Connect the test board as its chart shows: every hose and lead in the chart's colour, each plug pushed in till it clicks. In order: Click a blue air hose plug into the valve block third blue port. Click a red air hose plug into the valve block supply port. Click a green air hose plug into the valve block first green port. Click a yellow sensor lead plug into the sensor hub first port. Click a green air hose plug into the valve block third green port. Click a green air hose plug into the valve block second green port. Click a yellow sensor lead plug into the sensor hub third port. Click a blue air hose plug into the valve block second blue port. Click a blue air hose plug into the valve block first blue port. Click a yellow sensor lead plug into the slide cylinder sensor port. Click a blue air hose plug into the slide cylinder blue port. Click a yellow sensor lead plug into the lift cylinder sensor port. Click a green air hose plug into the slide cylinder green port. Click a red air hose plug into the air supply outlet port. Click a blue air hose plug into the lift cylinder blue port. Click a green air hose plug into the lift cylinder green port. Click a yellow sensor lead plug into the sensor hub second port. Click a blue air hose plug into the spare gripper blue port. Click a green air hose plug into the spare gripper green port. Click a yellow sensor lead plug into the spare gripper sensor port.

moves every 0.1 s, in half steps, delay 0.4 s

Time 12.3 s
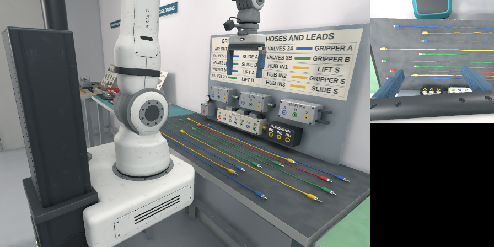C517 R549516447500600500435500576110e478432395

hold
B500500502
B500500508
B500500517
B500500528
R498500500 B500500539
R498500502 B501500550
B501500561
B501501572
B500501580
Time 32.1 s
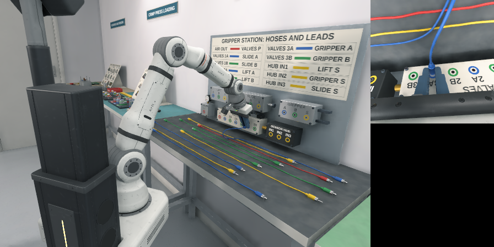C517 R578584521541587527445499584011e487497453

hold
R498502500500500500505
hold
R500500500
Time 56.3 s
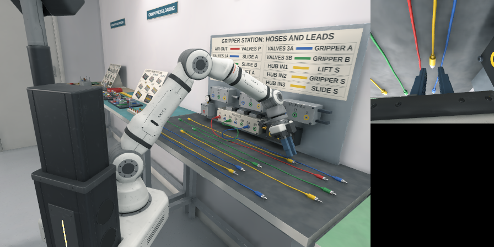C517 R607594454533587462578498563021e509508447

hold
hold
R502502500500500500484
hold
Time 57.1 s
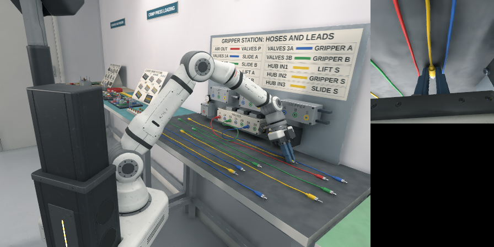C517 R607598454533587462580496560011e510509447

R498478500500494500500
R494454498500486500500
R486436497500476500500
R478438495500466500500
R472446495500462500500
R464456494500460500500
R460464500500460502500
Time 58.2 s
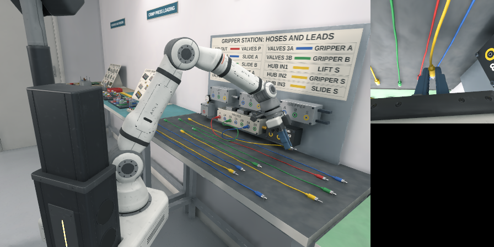C517 R599582453544586475554497584011e492496439

R468490539500462502500
R472494543500460500500
R474496545500460500500
R476498547500460500500
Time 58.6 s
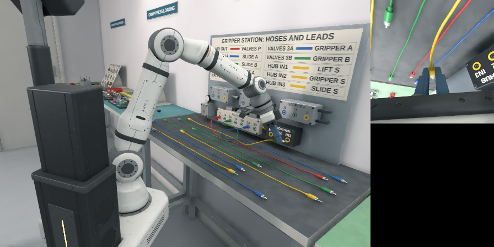C517 R591577457549586488527498596011e481492436

R480500549500460500500
R484502551498460500500
R492504554498460500500
R506508556500460500500
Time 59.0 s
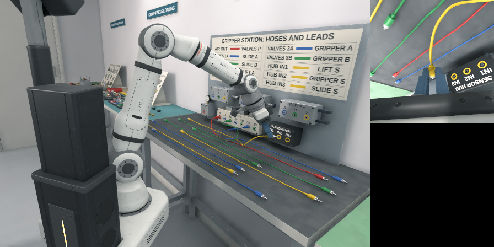C517 R585576466550587502499499600011e476490435

R518514553500460500500
R530522551500460500500
R536530548500462500500
R536534536500476500500
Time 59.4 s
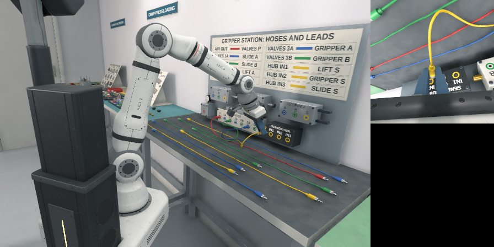C517 R582576478548587515470500595011e477491436

R529534525500490500500
R515522513
hold
R500498500
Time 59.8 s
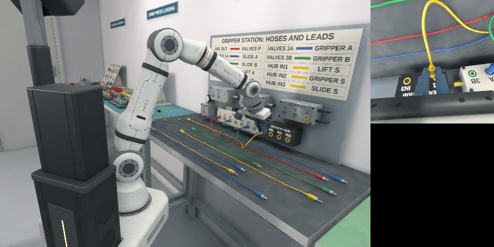C517 R589582488542587527445500584011e488495440

hold
hold
R502496502500498500500
R506494504
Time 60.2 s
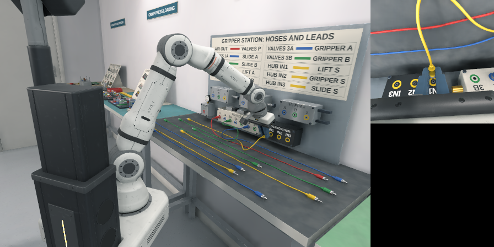C517 R592585490541587528444500583011e491496442

R510496506
R508498506
R506500506
R508500506
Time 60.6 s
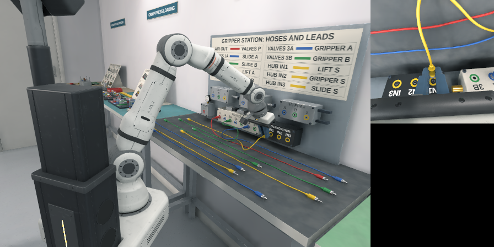C517 R592585491541587528443500582011e491497442

R512500507
R517498511
R521498515
R521498515
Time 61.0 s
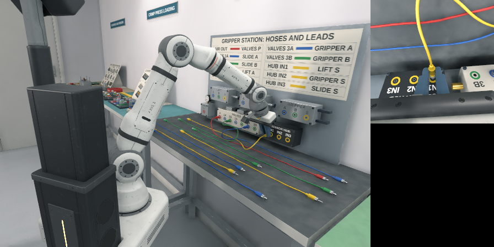C517 R594585492541587528443500582011e493497443

R521498513
R512498507
R506498504
R500498500
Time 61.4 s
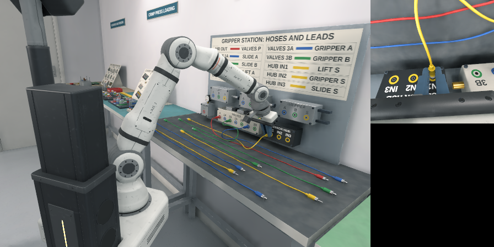C517 R596585493539588528443500582011e495499444

R498498498
hold
hold
R500498500500500500510
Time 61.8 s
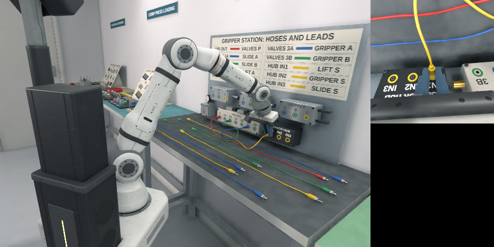C517 R596585494540587528443500582011e495499444

hold
hold
R500498500
hold
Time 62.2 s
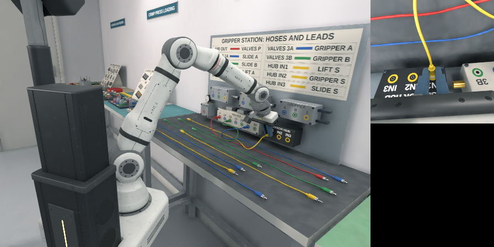C517 R596585494541587528443500582011e495499444

R498496500
R486484495500498500500
R469468487500496500500
R441458485500484500500
R419458487500472500500
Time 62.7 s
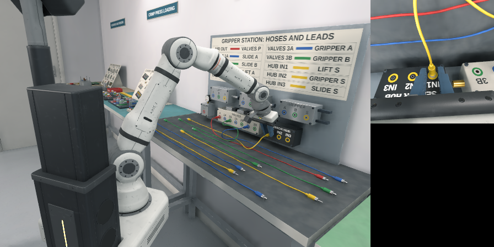C517 R597584494541587528443500582021e495498444

R410468498500464500500
R408482510500462500500
R415494528500462500500
R422498539500462502500
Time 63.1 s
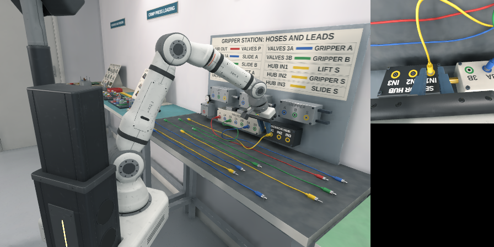C517 R588578491538587531436500577021e484493439

R428502547500462502500
R434504549500462500500
R438504551500462500500
R440506553500464502500
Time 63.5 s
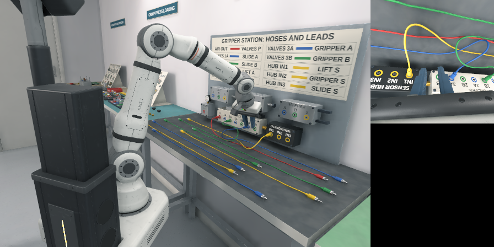C517 R569575495529587541418501557021e474490436

R442506555500464502500
R442506555502462500500
R444508554502462500500
R444508554500462502500
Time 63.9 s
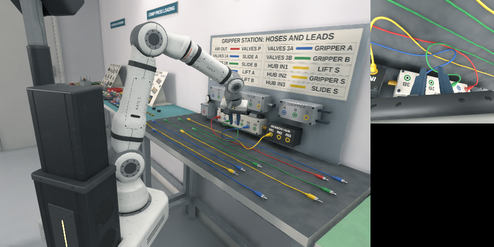C517 R555575505517587547406501533021e471489437

R446508556500462502500
R444508556500462500500
R444510558500464500500
R443512561502464500500
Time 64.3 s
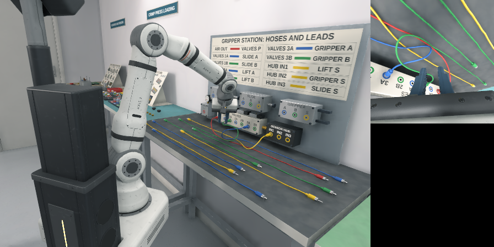C517 R543577516504587550400501507021e472490440

R443518561502462502500
R441520563500462502500
R439528563500464500500
R441536561500466500500
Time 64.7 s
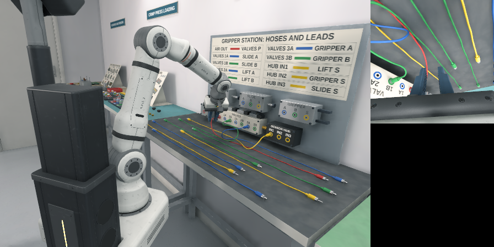C517 R532579529490587548402501479021e474492446

R454544546502472500500
R471546529502480502500
R486528511
R496510502500498500500
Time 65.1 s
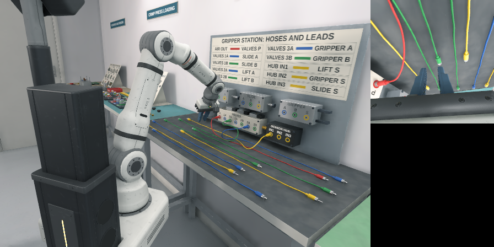C517 R519584542477587544411500454021e477495455

hold
hold
R502516500
R500532500
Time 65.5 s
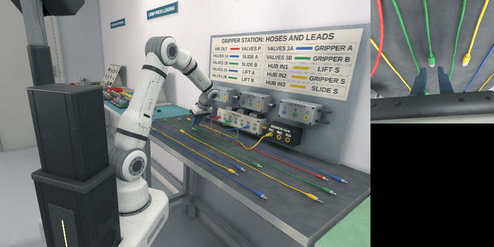C517 R514592547472587541417500443021e479497460

R500536500
R500526500
R500514498
R500506498
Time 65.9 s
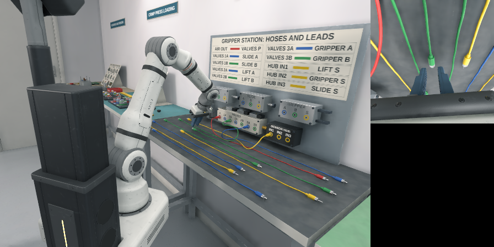C517 R514594547472587541417500444021e480498461

R500502500500500500479
hold
hold
hold
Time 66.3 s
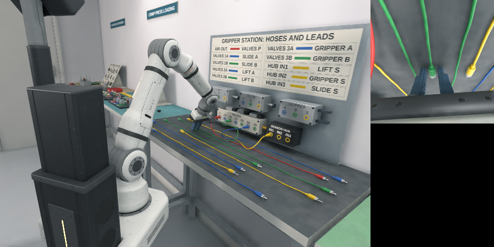C517 R514598547472587541417500444021e481499462

hold
hold
R506480494500504500500
R513458487500510500500
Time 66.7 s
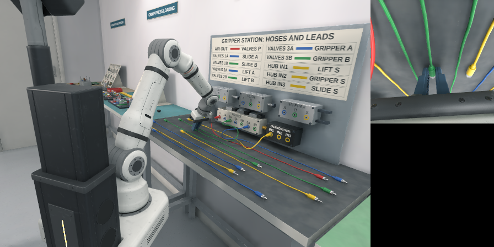C517 R514598547472587542417500444011e481499463

R527446473500520500500
R540450464500530500500
R548460458500538500500
R548468456500538500500
R546476456498538500500
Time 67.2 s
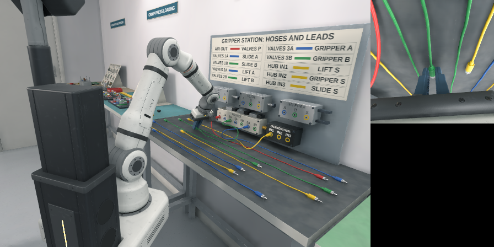C517 R516593545474587543415500448011e479496458

R546478458498538500500
R546482460500538500500
R546484458500538500500
R544486460500538498500
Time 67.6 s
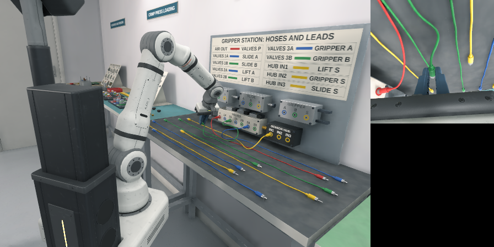C517 R525585536486586548404500472011e476493449

R544488460500538498500
R544488460500538500500
R546488460498538500500
R544490460498538500500
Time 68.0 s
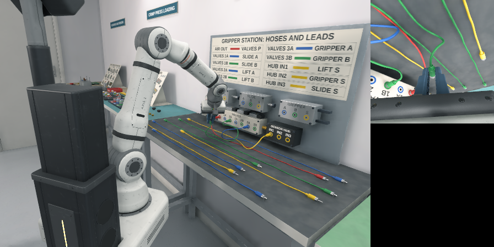C517 R535581528500586550400500500011e472491443

R546490460500538500500
R548490462500538500500
R550490462500538500500
R552492464498538500500
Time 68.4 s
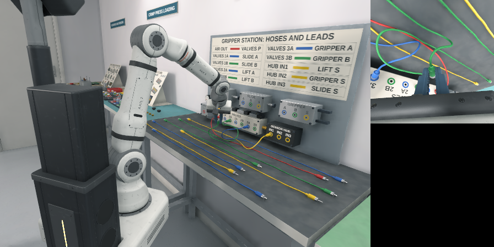C517 R544579519513587548404500527011e471490440

R557494466498538498500
R563500473500538498500
R567508481500538500500
R570520495500538500500
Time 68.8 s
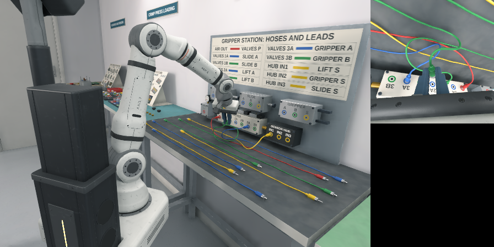C517 R555577511526587543415499553011e471489439

R568532507500534500500
R553536514500522498500
R537534514
R516520509
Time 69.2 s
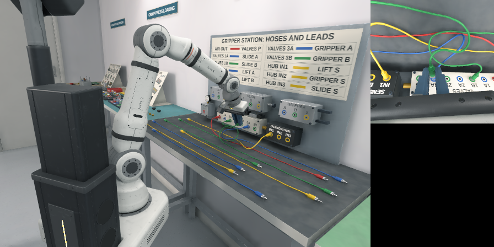C517 R568578506537587534433499574011e477492442

R506508504500500500500
hold
hold
R506498504
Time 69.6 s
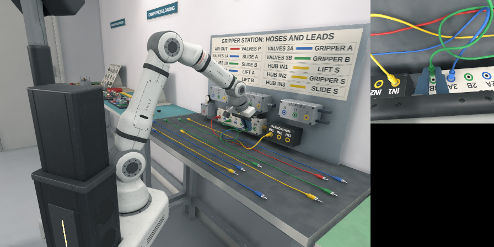C517 R578585509541587528443500582011e485495447

R514496507
R514498509
R510500508
R506500506
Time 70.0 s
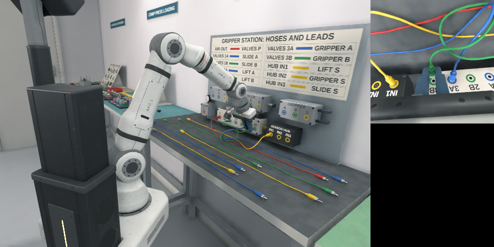C517 R579585509541587528443500582011e485495447

R508498506
R510498508
R514498509
R519500511
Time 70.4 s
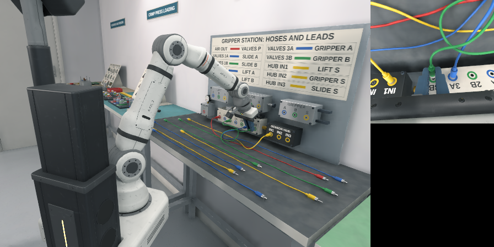C517 R581585511541587528443500582011e487496449

R521500513
R521500513
R512500507
R506500504
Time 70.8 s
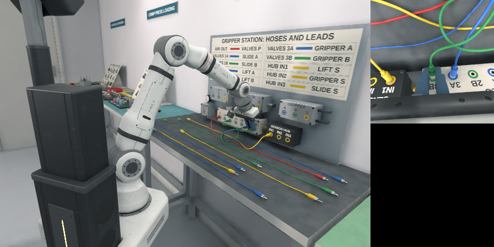C517 R582585512540587528443500582011e489497450

R500500498
R498498498
hold
R498498498
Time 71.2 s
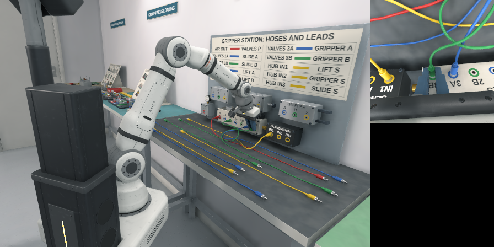C517 R583585512540587528443500582011e490498450

hold
R498498498500502500510
R498498498500502500505
R500498500500500500510
hold
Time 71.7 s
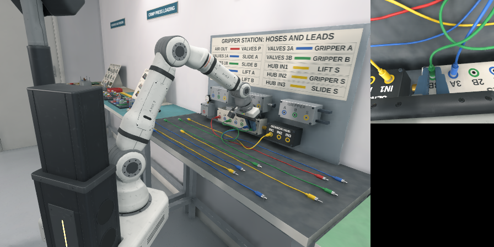C517 R583585512541587529443500582011e489497450

hold
hold
R498496498
R487482489500502500500
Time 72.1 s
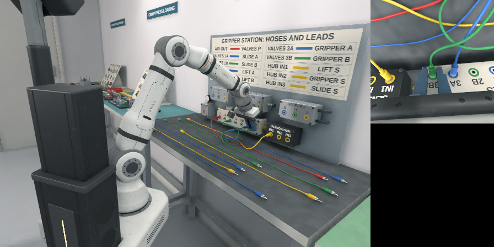C517 R583585512541586528444500583016e489497450

R475466475500508500500
R462458462500520500500
R458462454500532500500
R458472448498538500500
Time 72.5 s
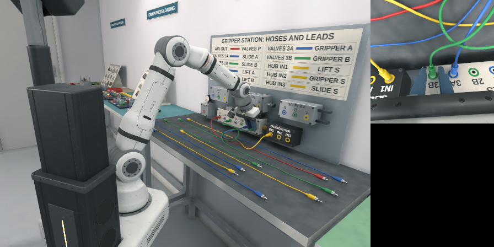C517 R583584512541587528444500583022e487497449

R462482444498540500500
R472492443500540502500
R477496441500540502500
R485500441498540500500
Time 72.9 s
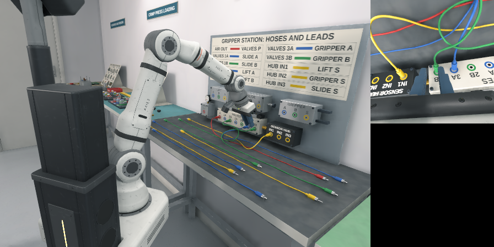C517 R575576504546586521459500591022e477492443

R489502440498540500500
R493504440500540500500
R495506440500540500500
R498506442500540500500
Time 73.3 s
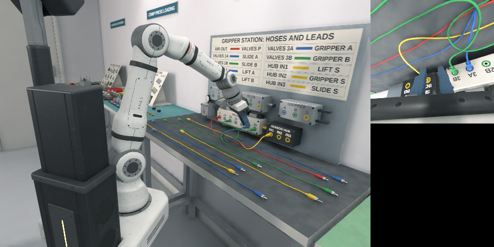C517 R569575491549587507486500599022e470489438

R499508442498540500500
R501508442498540500500
R501508442500538500500
R503510442500538500500
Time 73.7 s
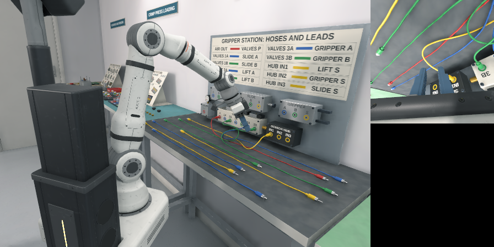C517 R568576479549587493516500599022e469489437

R503512440498540500500
R503516440498540500500
R503520438500540500500
R501528438500540500500
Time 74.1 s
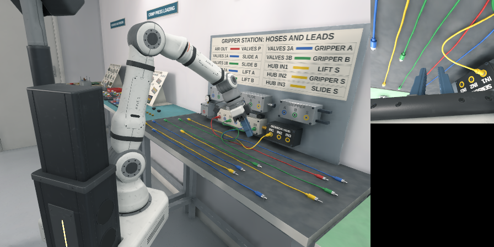C517 R568578466545587479543500590022e470489436

R501536442500538500500
R500546454498534500500
R501550468498526500500
R499534484500514500500
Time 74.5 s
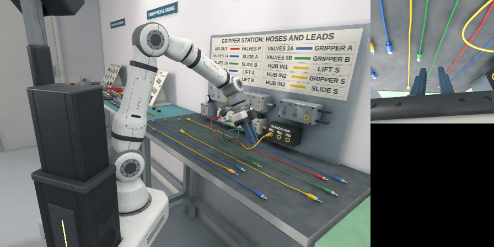C517 R569581453537587467567500574022e475490437

R500512494500506500500
hold
R500500502
hold
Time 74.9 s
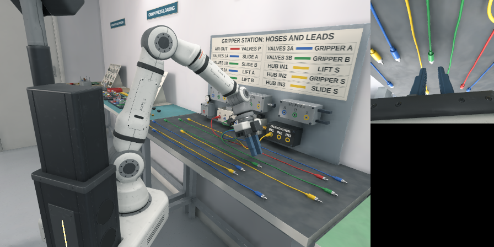C517 R569591445529586459582500557022e481492438

hold
R502518502
R502534504502498500500
R502538504
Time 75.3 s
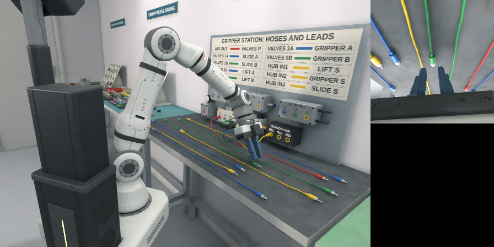C517 R569591445528586458583500556022e481492438

R500528500
R498516500
hold
hold
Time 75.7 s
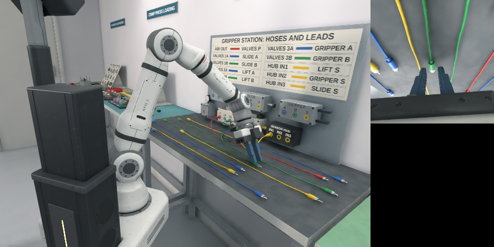C517 R570597445528587459582500557022e484493439

R500502500500500500478
hold
hold
hold
hold
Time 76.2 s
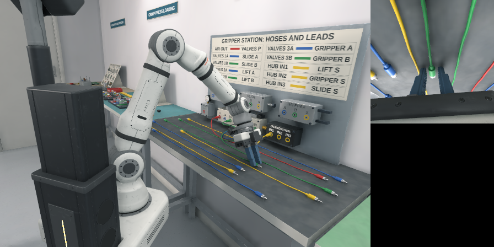C517 R570599445529587459582500557022e485494440

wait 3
R498480508500496502500
R497460520500490502500
R492446540500480500500
R488450557500468500500
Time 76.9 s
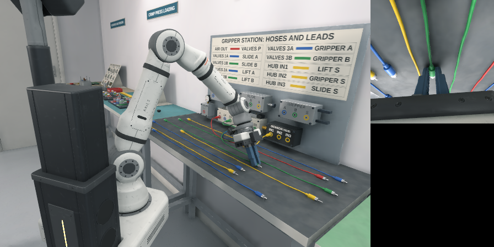C517 R569599445529587459582500557011e485494440

R487458569500462500500
R487468569502462500500
R489476567502462500500
R489480565500462500500
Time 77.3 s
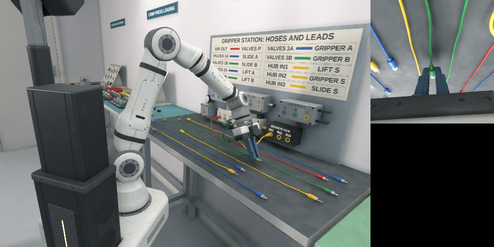C517 R568590451533587462576500565011e478491439

R487482565500462500500
R487484565500462500500
R487486563502462500500
R489488561502462500500
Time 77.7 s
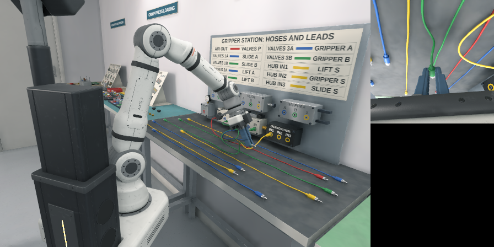C517 R566584465542587473554500584011e472490439

R489488561502462500500
R489488563500462500500
R489490563500462500500
R491490562500462500500
